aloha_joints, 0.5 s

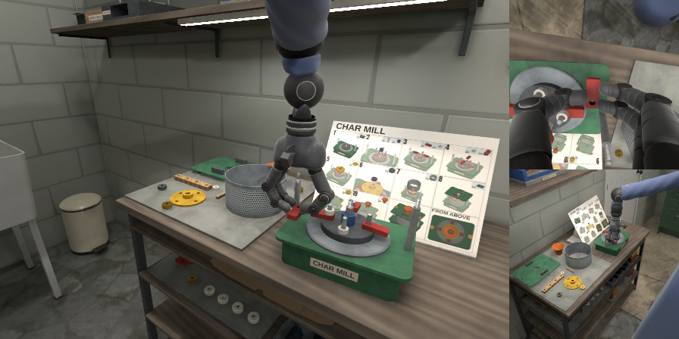R joints 108 48 -122 97 -69 9 30, 792 -389 126, 1 0 -100, -31 95 0, 15, tips 0 -21 160, 15 16 161, -15 16 160. Torso joints 739. Base. Camera 351 -758 433, 61 71 -35, 76 -65 1
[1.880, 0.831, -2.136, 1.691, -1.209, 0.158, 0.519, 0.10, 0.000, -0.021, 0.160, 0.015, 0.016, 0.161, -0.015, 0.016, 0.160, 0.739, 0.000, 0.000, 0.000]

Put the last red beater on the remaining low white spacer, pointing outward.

[1.928, 0.866, -2.185, 1.557, -1.232, 0.219, 0.330, 0.00, 0.000, -0.015, 0.156, 0.015, 0.011, 0.158, -0.015, 0.011, 0.157, 0.739, 0.000, 0.000, 0.000]
